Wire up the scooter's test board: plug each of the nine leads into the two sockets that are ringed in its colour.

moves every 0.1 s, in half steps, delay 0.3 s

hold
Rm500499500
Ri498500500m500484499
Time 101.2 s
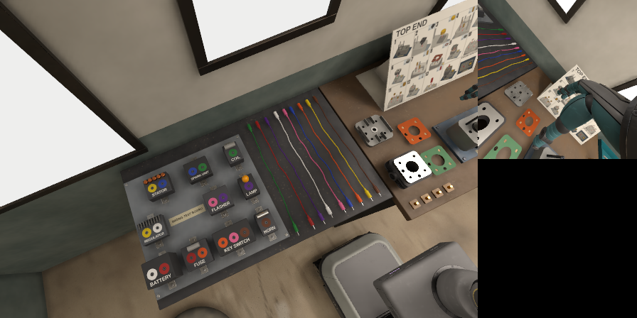C569 R645652339500600500455500589080t513490603i518589604m503590605e651620241

Ri496500500m500463488
Ri496500500m501452468
Ri497500500m502463463
Rm502483472
hold
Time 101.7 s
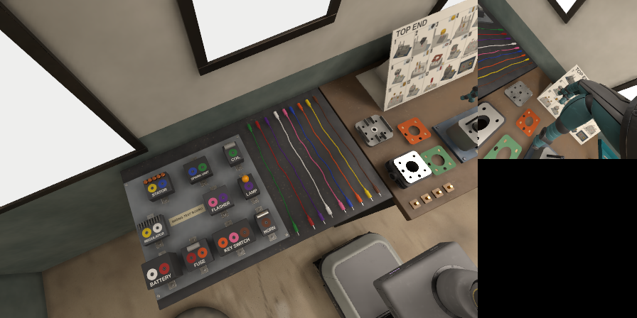C569 R645652339500600500455500589074t513490603i515589604m503563600e651620241

Rm500498494
Rm500500496
R500494502
R500482502e500482500
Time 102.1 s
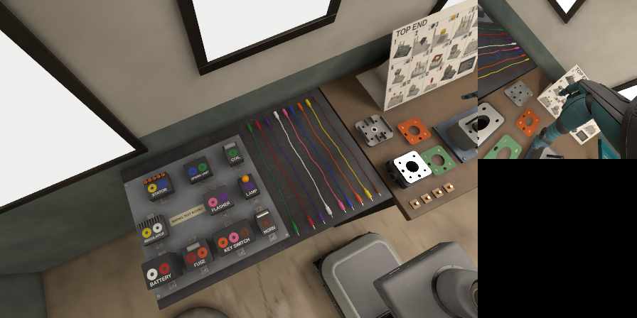C569 R645652339500600500455500589061t513490603i513589604m505537566e651620241

R500464502m500500499e500464500
R500446500e500448500
R500434500e500444502
R500434500e500444502
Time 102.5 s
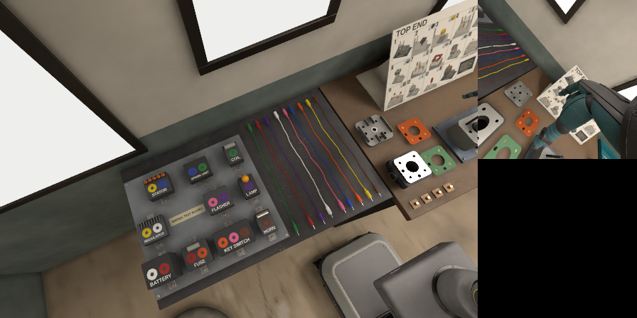C569 R645651339500600500455500589061t513489603i513589604m505537563e651619241

R500438502e500444502
R500442502e500444500
R500444502e500444500
R500450500e500444498
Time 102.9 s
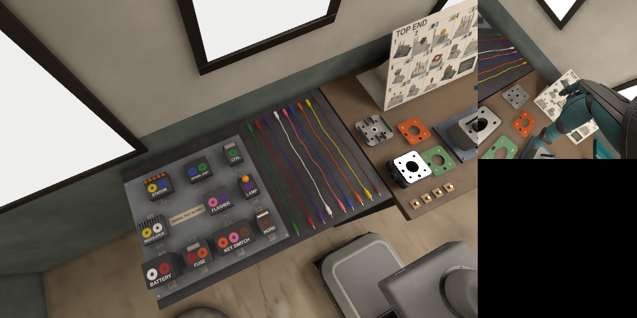C569 R645641339500600500455500589061t513489603i513589604m505537562e651611241

R500464500e499450496
hold
hold
R500498502
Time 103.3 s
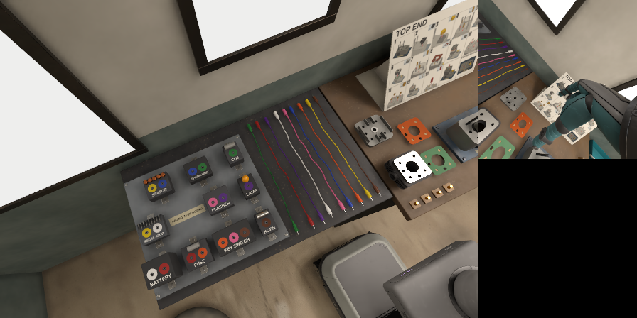C569 R645632339500600500455500589061t513489603i513589604m505537562e651602241

hold
hold
B501502500
B503508500
B506517500
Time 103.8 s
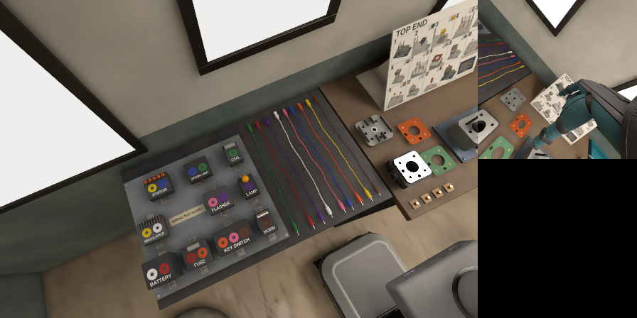C569 R645630339500600500455500589061t513489603i513589604m505537562e651598241

B510527500
B514536501
B516543501
B519550501
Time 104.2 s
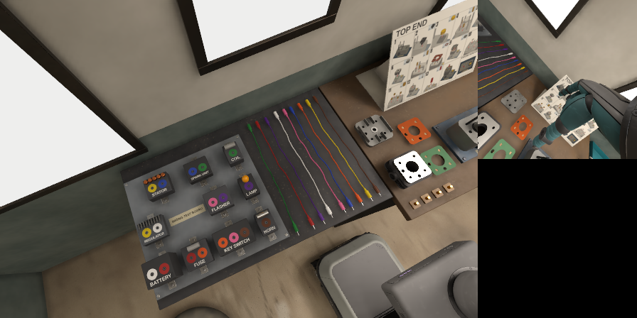C569 R641630338500600500455500589061t513489603i513589604m505537562e647598240

B521556501
B522560501
B523562501
B524564501
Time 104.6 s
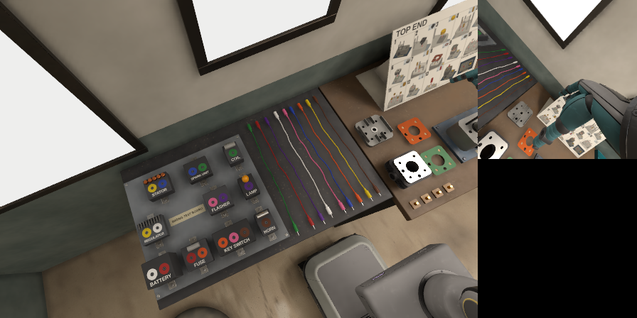C569 R619630336500600500454500589061t513489603i513589604m505537562e628598238

B524564500
B523562500
B522558501
B520553501
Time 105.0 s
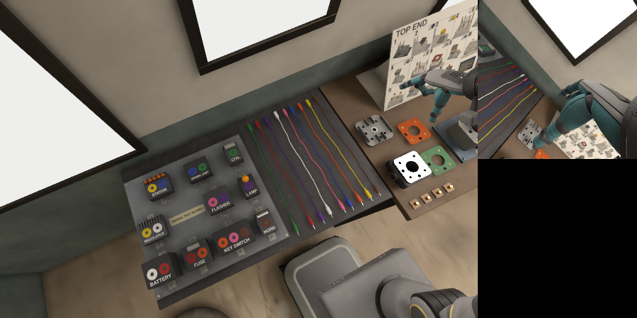C569 R590630332500600500454500589061t513489603i513589604m505537562e600598235

B518547501
B515540501
B512532500
B509524500
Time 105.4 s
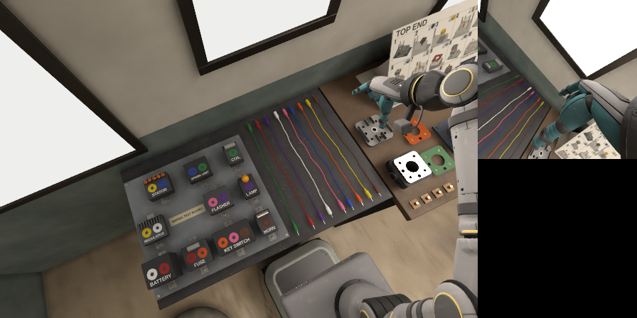C569 R563630329500600500454500589061t513489603i513589604m505537562e572598231

B505514500
hold
hold
hold
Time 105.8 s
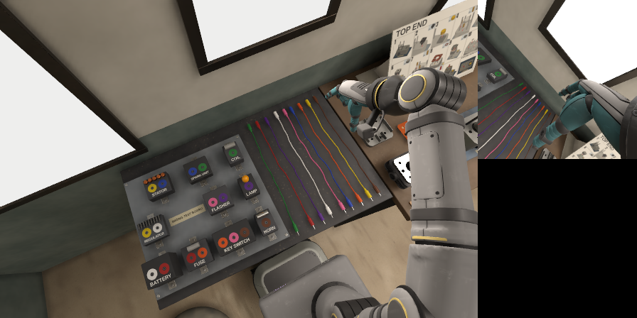C569 R549630328500600500454500589061t513489603i513589604m505537562e557598230

hold
R498504498498494500500t500501500i500499500
R499512496496484501500t500506501i500494501
R501534485493468504500t500510499i499489497
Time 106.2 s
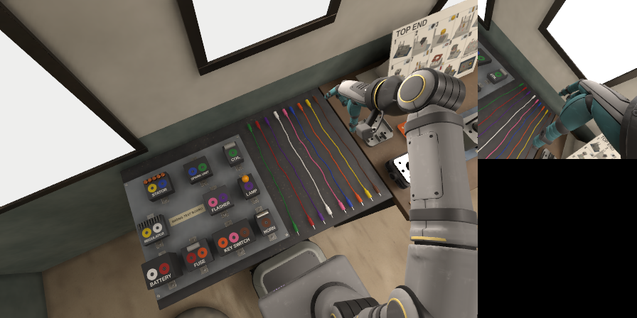C569 R550630328500600500454500589061t513489603i513589604m505537562e556598229

R499556476487454505500t500512494i499485489
R496588460483442505500t500513488i500487487
R494612448483436505500t500511488i501490490
R491630436483434507500t500511492i501490496
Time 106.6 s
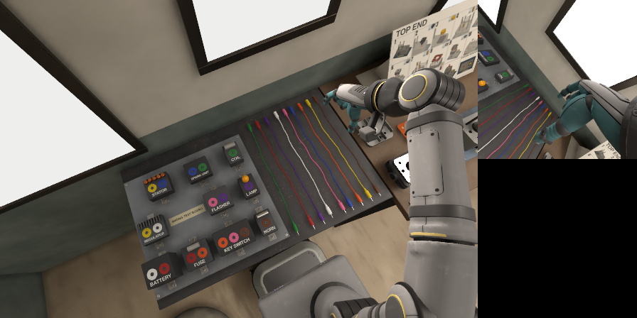C569 R549633326499600498445502583048t513497604i513579604m505537562e556598230

R492640430483436507500t501511496i501490499
R492646426483440505500t501510499i501489500
R493646422483442505500t501511499i500495500
R490638418483440505500t500507500i500497500
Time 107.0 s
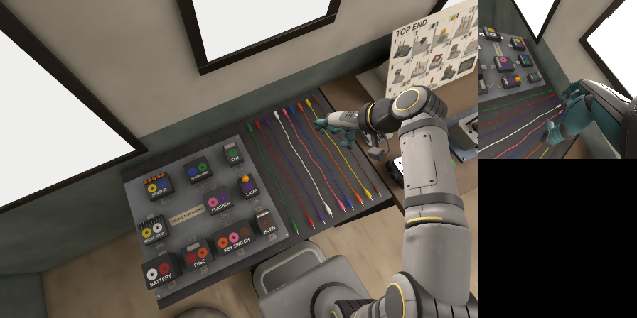C569 R548651317499599488420507559026t513512592i513564592m505537562e557599233

R489628414483436505500t500502498i501494497m500500499
R489618413483432507500t499494500i500498500m499500500
R489612413481430508500t500499500i500499500m500500501
R491618422481430506500t501502500m500500501
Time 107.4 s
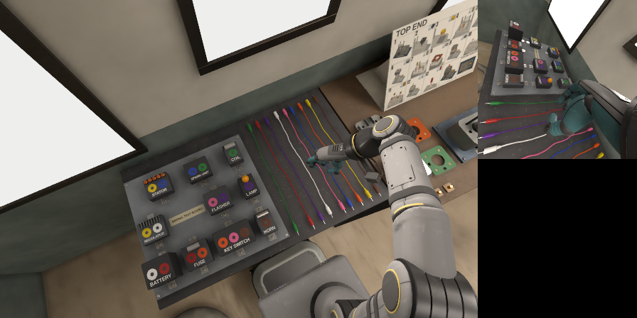C569 R547675304502598478405508529011t514523591i514557592m505537562e557600237

R491626434481432506500t501504500
R493630453483440505500t501504498i501495498m500500499
R495626466487448505500t501512495i502487494m500500497
R498602478491462504500t500502499i500498499m500500499
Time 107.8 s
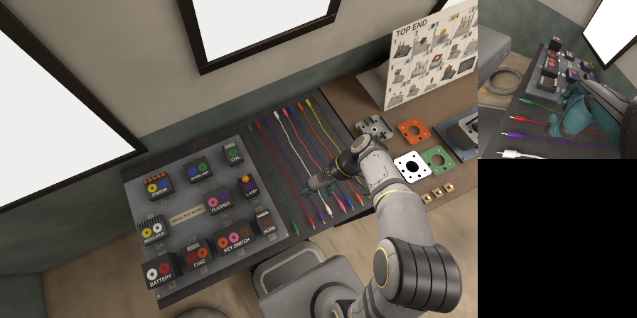C569 R546694290508595471401505490011t514522590i514555591m505536563e557604245

R498574488495474503500t500498502i499505502m500500501
R499542494496486501500
hold
hold
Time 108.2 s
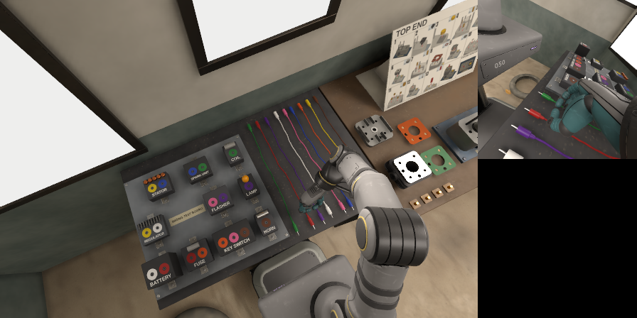C569 R545713285514593466407501463001t515529588i516548589m505536561e555613259

hold
R500500500
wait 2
R500506490
R502516481
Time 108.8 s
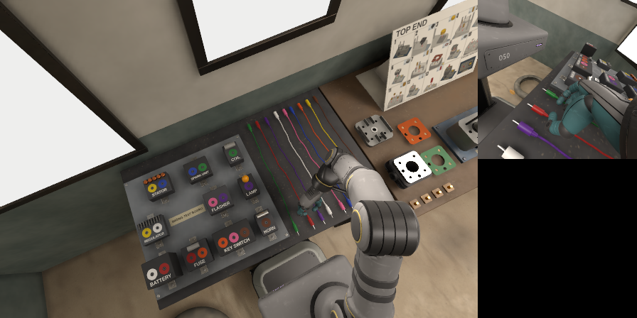C569 R545717284516593466409500459009t515524591i514555591m505536562e555616262

R504528471
R506538466
R505540475
R503536483
R501528494
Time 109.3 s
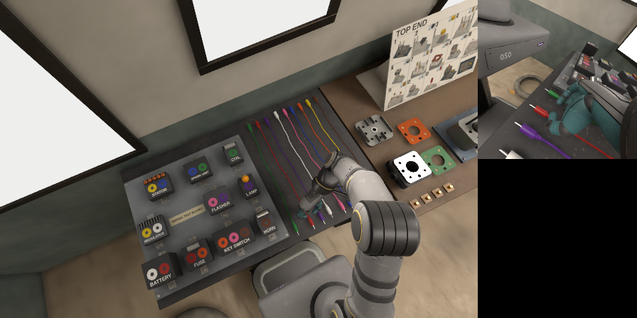C569 R545719282516593466409500459009t515524591i514555591m505536562e555616262

R500518498
hold
hold
hold
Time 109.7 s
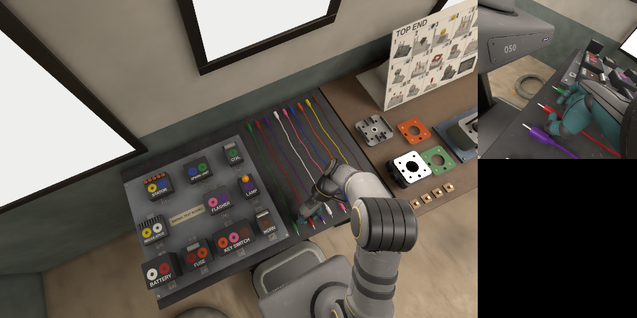C569 R546725278516593466409500459009t515524591i514555591m505536562e555618264

hold
R500502502
R500504502
Rt499500499
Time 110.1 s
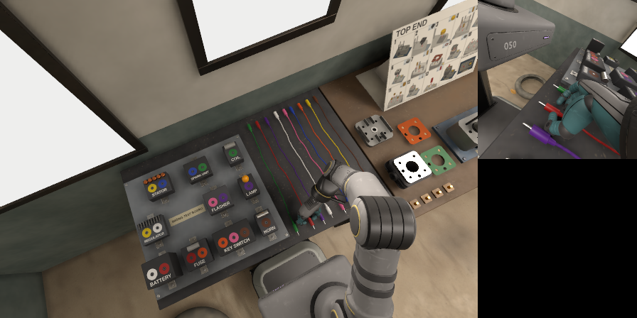C569 R546726278516593466409500459009t515524591i514555591m505536562e556619265

hold
R500500500
hold
Rt500500501
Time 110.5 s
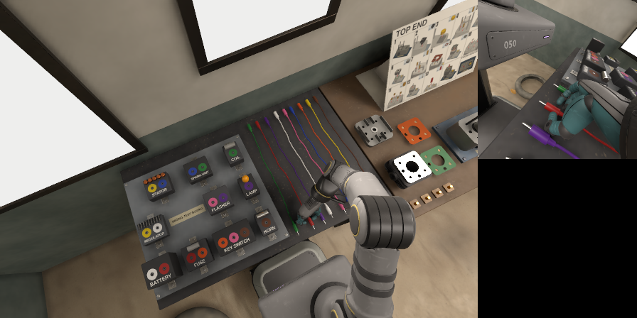C569 R546726278516593466409500459009t515524591i514555591m505536562e556619265

hold
hold
R500502500
hold
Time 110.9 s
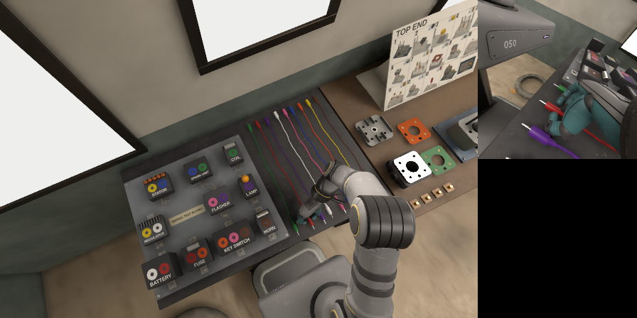C569 R546726278516593466409500459009t514524590i514555591m505536562e556619265

R500504500t501500500
hold
hold
hold
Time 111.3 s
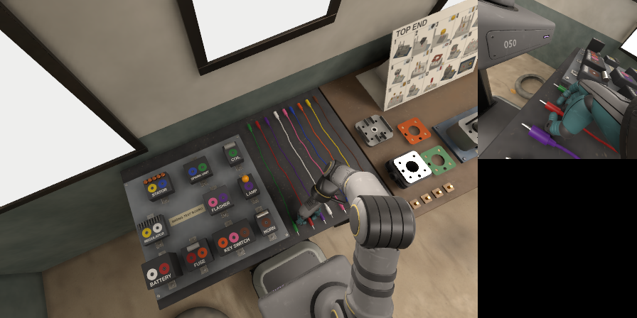C569 R546726278516593466409500459009t514524591i514555591m505536562e556619265

hold
Rt500504500i501496500
hold
Ri501496500
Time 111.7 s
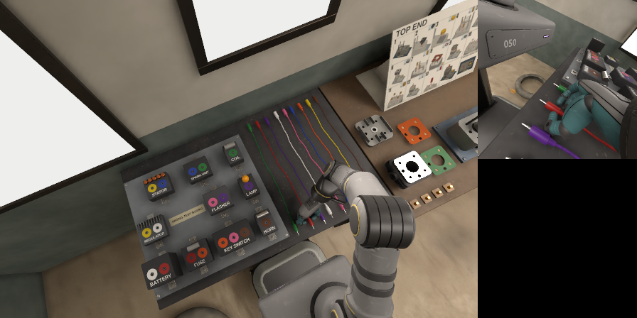C569 R546727278516593466409500459009t515524590i515555591m505536562e556619265

Ri500496500
Ri500496500
Rt499498500i500496500
Rt499500499i500499499
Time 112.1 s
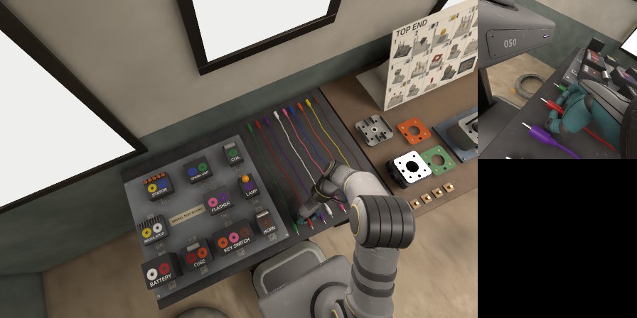C569 R546727278516593466409500459003t515527590i516551591m505536562e556619265

Rt500503498i501497498m500500498
Rt501507497i501494497m500500497
hold
R500496500m500500497
R500492500t500504499i500497499m500500497
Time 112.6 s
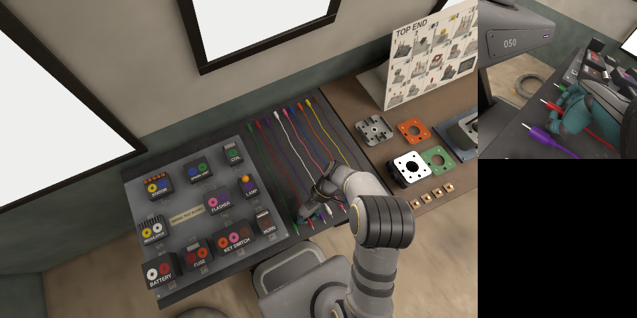C569 R546727278516593466409500459003t515527589i516549591m505536562e556619265

R500478500500498502500t500503500i500498500
R500460500m500500497
R502430500505498505500
R504398499509496506500t501504499i501496498m500500498
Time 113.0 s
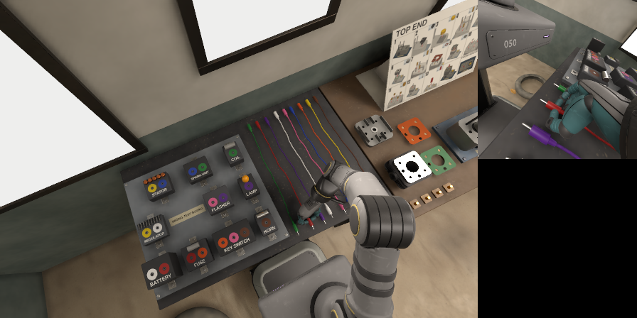C569 R546726278516593466409500459001t515528589i515548591m505537558e556619265

R504364499514494511500
R504338499517492515500i501495498m500501499
R504320499520492517500t500505498m500501499
R505312497520492518500t500506497i501494497m500501498
